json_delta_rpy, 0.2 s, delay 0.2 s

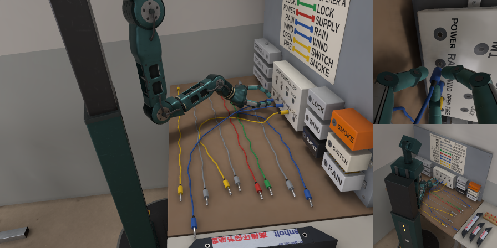R 530 -1 64, 88 -41 -22, -4 -54 84, 24, tips 0 -20 153, 18 10 153, -17 10 152. Base. Camera -55 -872 605, 21 83 -52, 94 -31 -11

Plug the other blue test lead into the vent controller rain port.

{"arm": {"grip": 0.07, "thumb": {"thumb_x": 0.0, "thumb_y": 2.6, "thumb_z": 0.0}, "index": {"index_x": -2.8, "index_y": -1.0, "index_z": 0.1}, "middle": {"middle_x": 1.4, "middle_y": -1.8, "middle_z": 0.1}}}
